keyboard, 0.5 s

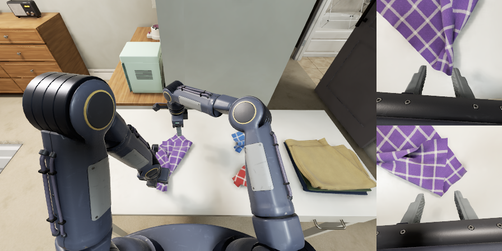R -43 635 534, 4 100 1, -6 -1 100, 52. L -125 698 300, 2 99 16, 99 0 -14, 44. Base. Head 0 49. Camera 1577, 0 75 66, 100 0 0

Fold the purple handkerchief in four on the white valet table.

R> a1 f21 w20 i1 q15 l4 x6 L> a48 r15 w44 k1 e12 x4
